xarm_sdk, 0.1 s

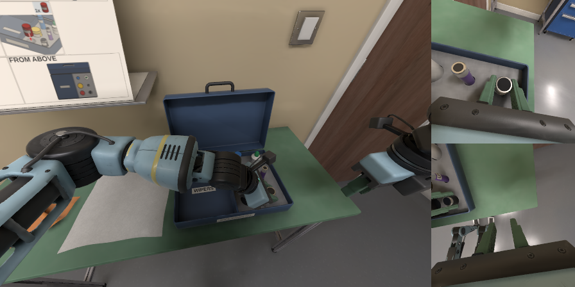R 384 -327 147, 8 2 -100, 18 -98 -1, 29. L 429 -168 43, 11 -70 -70, -99 -16 1, 28. Base. Head 0 44. Camera 217 0 458, 72 0 -69, 0 -100 0
right.set_servo_cartesian([384.5, -327.0, 147.4, -179.6, -4.6, 10.2])
right.set_gripper_position(227)
left.set_servo_cartesian([428.9, -168.3, 42.6, 179.3, -45.3, -80.2])
left.set_gripper_position(217)
base.move(0.0, 0.0, 0.0)
head.move(0.1, 44.0)

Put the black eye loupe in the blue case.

right.set_servo_cartesian([384.6, -327.1, 147.4, -179.6, -4.6, 10.2])
left.set_servo_cartesian([429.0, -168.2, 42.6, 179.3, -45.3, -80.2])
left.set_gripper_position(310)
base.move(-0.1, -0.1, 0.0)
